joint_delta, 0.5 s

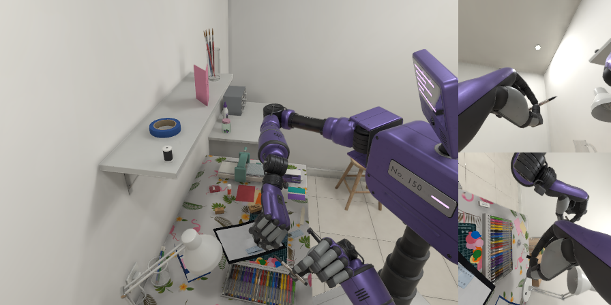R joints 85 64 -86 132 65 -35 -31, 672 -190 193, 65 11 -75, -9 99 7, 0, tips 29 66 196, 32 95 198, 12 78 112, -18 73 101, -38 72 91. L joints 37 10 -73 116 -93 -96 84, 669 67 343, 97 23 -3, 6 -35 -93, 0, tips 30 -67 196, 32 -92 198, 12 -79 110, -17 -75 98, -39 -74 89. Torso joints 392. Camera 1043 527 1149, -28 -79 -54, -94 34 -1

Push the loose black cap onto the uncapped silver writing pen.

R398441625554193389925501t500504499i501495497m500500500r500500499l501500500 L500504501501505504506500t502479489i502512495m499500500r500500500l501500500
